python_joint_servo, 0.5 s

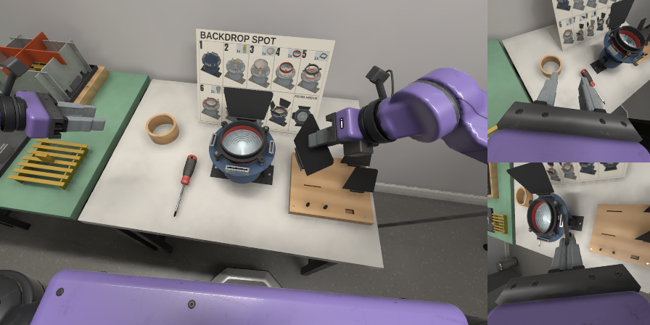R joints 98 71 96 136 74 76 36, 418 -126 1024, 31 46 -83, 24 -89 -40, 5. L joints 79 109 102 120 111 58 -61, 453 382 1013, 55 -53 -65, -69 -72 0, 42. Torso joints 715. Base. Head 4 59. Camera 118 5 1415, 51 4 -86, 8 -100 0
right.servo_j([1.706, 1.243, 1.671, 2.373, 1.289, 1.319, 0.622])
right.gripper.move(0.005)
left.servo_j([1.373, 1.905, 1.780, 2.097, 1.943, 1.005, -1.059])
left.gripper.move(0.042)
torso.move(0.715)
base.move(0.000, 0.000, 0.000)
head.move(0.078, 1.029)

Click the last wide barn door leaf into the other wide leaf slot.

right.servo_j([1.867, 0.992, 1.721, 2.441, 1.008, 1.650, 1.263])
right.gripper.move(0.000)
left.servo_j([1.373, 1.905, 1.781, 2.096, 1.943, 1.007, -1.060])
